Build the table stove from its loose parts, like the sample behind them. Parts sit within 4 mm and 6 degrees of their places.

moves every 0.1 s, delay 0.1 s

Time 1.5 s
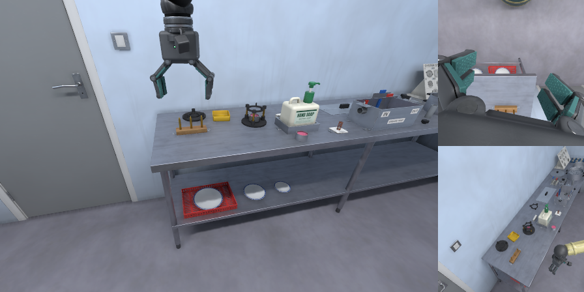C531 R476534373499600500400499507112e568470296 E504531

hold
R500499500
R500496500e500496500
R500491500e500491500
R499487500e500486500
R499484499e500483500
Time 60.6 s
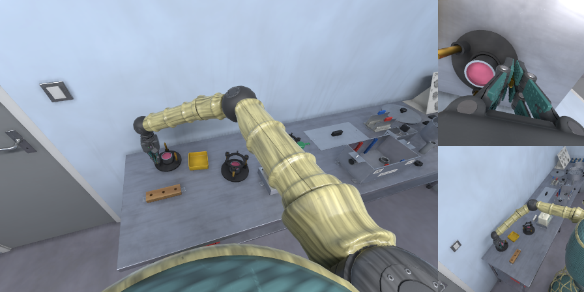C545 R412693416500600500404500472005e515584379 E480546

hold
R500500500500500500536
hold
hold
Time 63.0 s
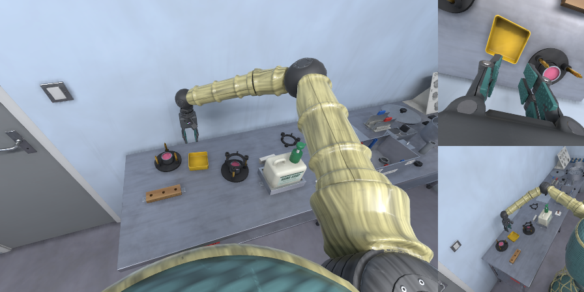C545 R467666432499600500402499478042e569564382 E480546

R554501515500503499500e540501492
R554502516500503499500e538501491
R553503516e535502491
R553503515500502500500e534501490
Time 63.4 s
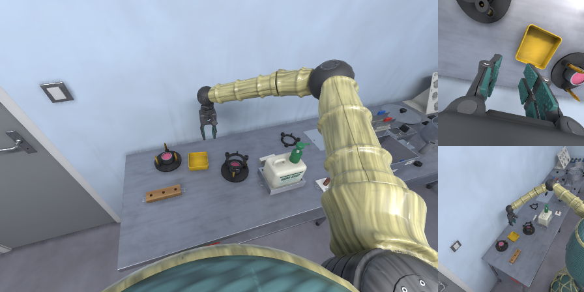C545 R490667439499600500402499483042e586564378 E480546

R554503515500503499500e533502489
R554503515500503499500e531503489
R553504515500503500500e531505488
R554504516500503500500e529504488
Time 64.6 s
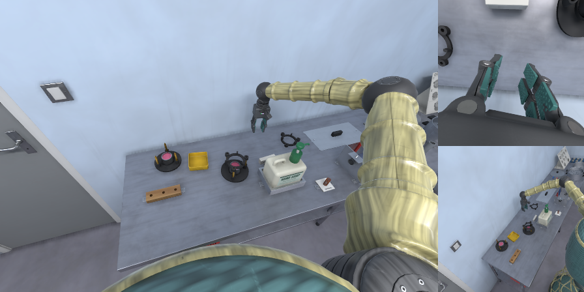C545 R560673460500600500400500494042e618571364 E480546

R553510515500502500500e510508493
R551512515500502500500e507513496
R551516515501502499500e505514498
R548521514501502499500e500516500
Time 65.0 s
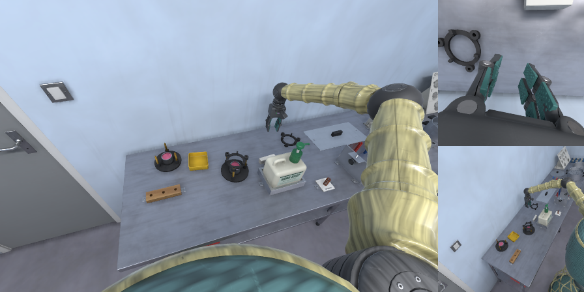C545 R583678467499600500400499497042e621576362 E480546

R543526512500502499500e495518502
R534529509e492521505
R523531506
R511526504
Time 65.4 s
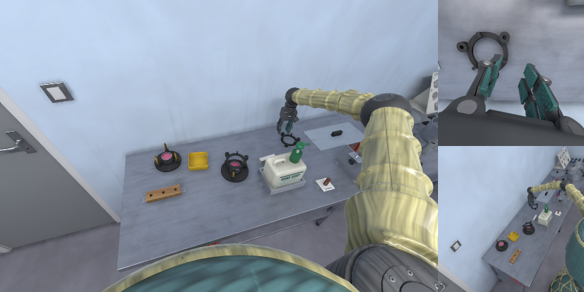C545 R601690471500600499400500500042e618584364 E480546

R504518501
R500509499501501500500
R498502499
hold
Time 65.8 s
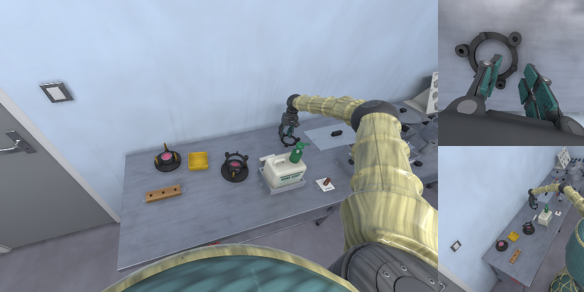C545 R603697472500600500400500500042e616587364 E480546

hold
hold
hold
hold
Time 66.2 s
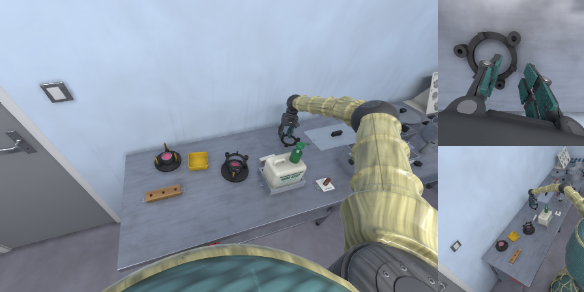C545 R603697472500600500400500500042e617587364 E480546

R499498499
hold
hold
hold
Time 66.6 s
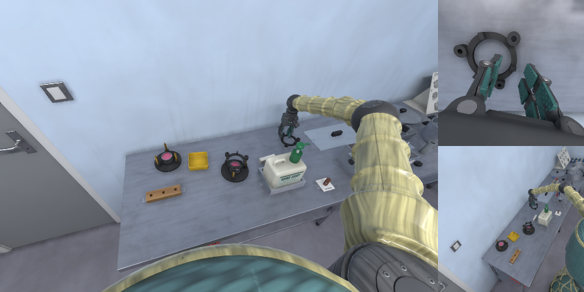C545 R603697472500600500400500500042e617587364 E480546

R499506499
R498514499500501500500
R498518499
R499518499500501500500
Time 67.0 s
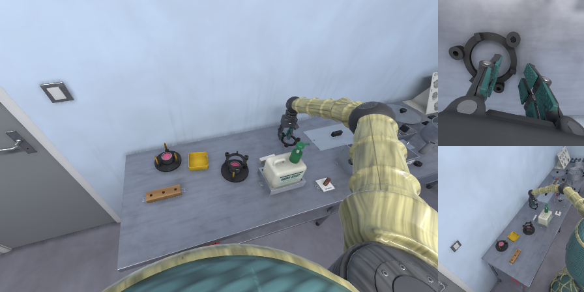C545 R602702472500600500400500501042e615590365 E480546

R500513500
R500509499
R499504499
hold
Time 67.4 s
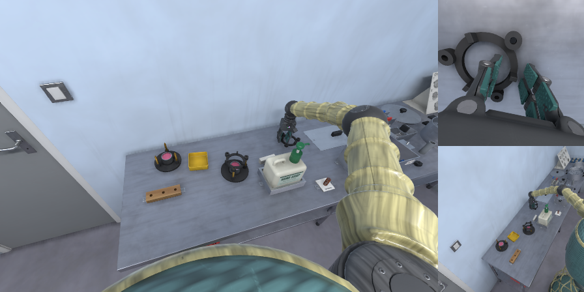C545 R602707472499600500400499502042e613593366 E480546

hold
hold
R500499500500500500469
hold
hold
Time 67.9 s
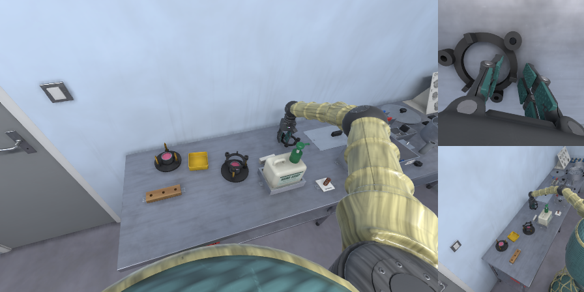C545 R603707472499600500400499502020e613593366 E480546

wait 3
R499497500
R499492500
R497483499e507490497
R492474497e511484495
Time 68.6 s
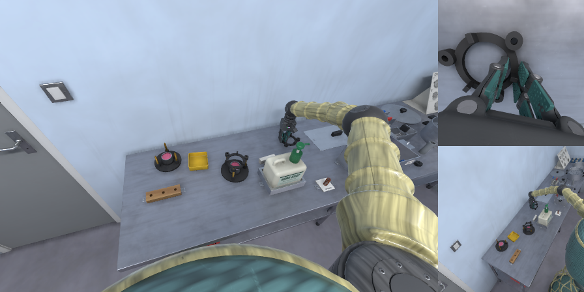C546 R602705472499600500400499502020e614591365 E480546

R482468495e511479495
R470467493500501499500e509479496
R460469491
R454474489500502500500
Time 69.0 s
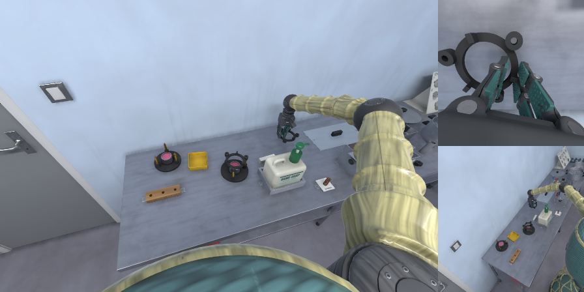C546 R592693470500600501400500503020e617582363 E480546

R450477488500502500500
R448479487e495487503
R448481487499502500500
R449484488
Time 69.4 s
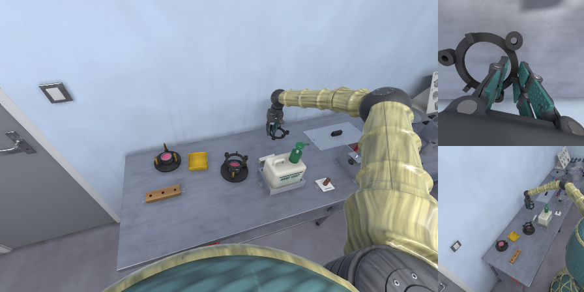C546 R572684465500600501400500505020e616575365 E480546

R448485488500502500500e486491509
R449487488500502500500e485493509
R451488488500503500500e483491509
R449488488500503500500e480490510
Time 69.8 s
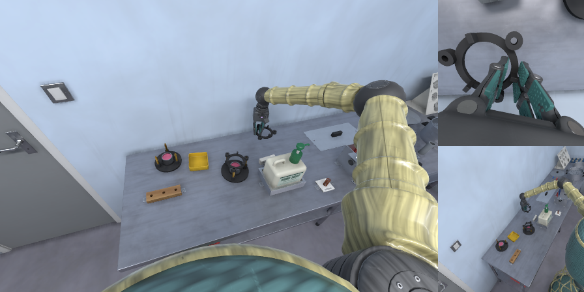C545 R551679460500600500400500509020e610571369 E480546

R446487487500502500500e478491511
R446487488500502500500e477494511
R447489487500503500500e475493511
R448490487500503500500e472493512
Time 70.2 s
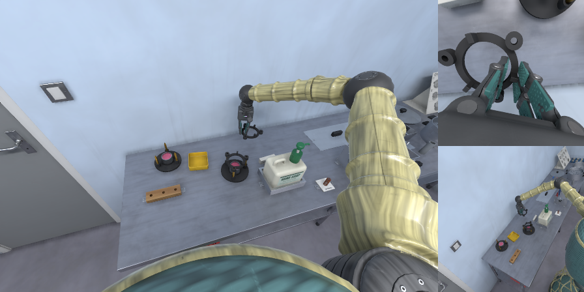C545 R528674455500600500401500513020e601567373 E480546

R448489488500502500500e472494511
R448490488500502500500e470495511
R448490487500503500500e469493510
R447489487500503500500e467495510
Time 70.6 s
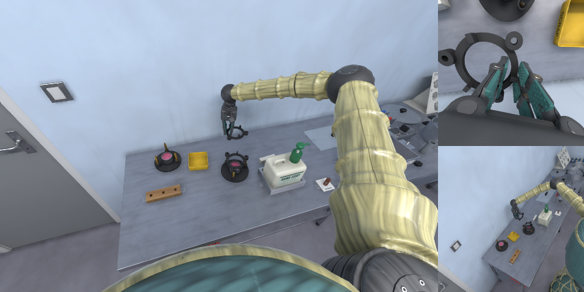C545 R506670449499600500401499517020e588565378 E480546

R447489488500502499500e465495509
R447490488500502500500e465495508
R447491488500502500500e463494507
R447491487500503500500e461497507
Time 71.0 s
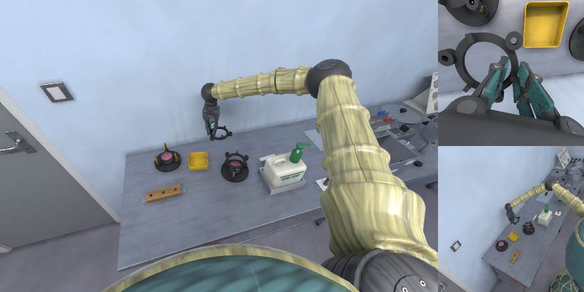C545 R483666444500600500402500521020e573563381 E480546

R447491488e462498505
R447492488500502500500e461499504
R447493488500502500500e458498503
R447495488501503500500e457500502
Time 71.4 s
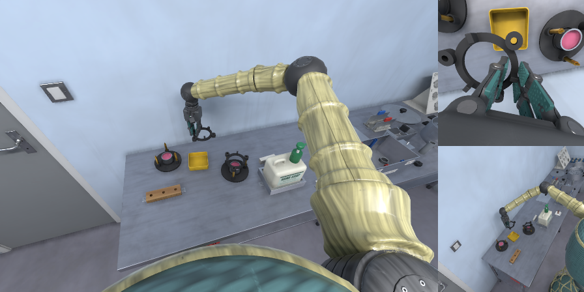C545 R460663439500600500403500524020e555562383 E480546

R447497488e456503501
R448499488500502500500e456504499
R447501488500502500500e453508498
R447506488e452511496
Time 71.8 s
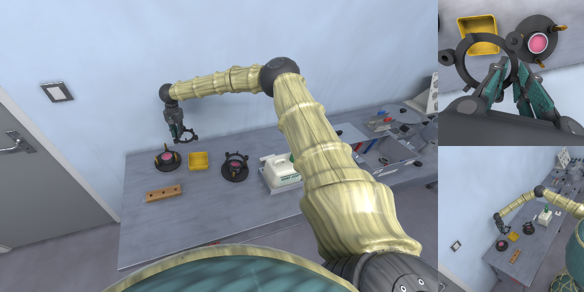C545 R438663435500600500404500528020e536565383 E480546

R450512488501501500500e453515495
R457518490501502500500
R468524492
R480526495
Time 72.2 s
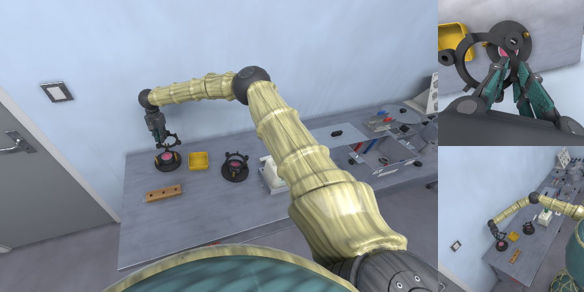C545 R417669430500600500405500530020e518572380 E480546

R491524498
R497517499
R500508500
hold
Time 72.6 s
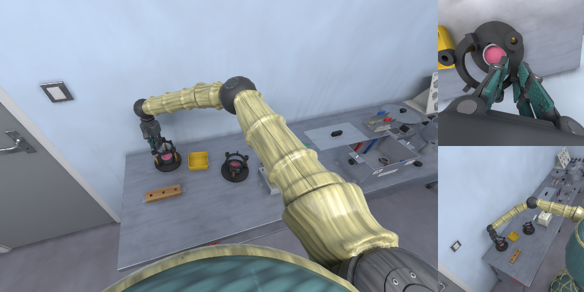C545 R413678429500600500405500530020e513576379 E480546

hold
hold
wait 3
R501499500
hold
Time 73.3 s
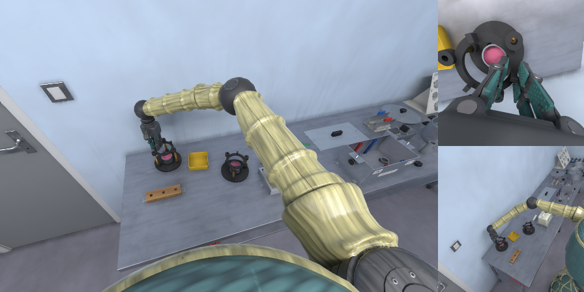C545 R413679429500600501405499530020e514576379 E480546

hold
hold
R500503500499501499500
R501507500498501499500e499511499
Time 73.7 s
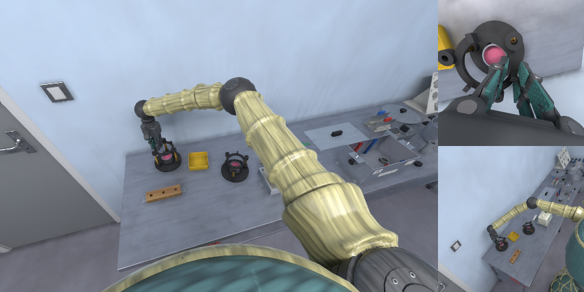C545 R414679429500600500405500530020e513577379 E480546

R500510500
R500509500
R500508499
R500507499
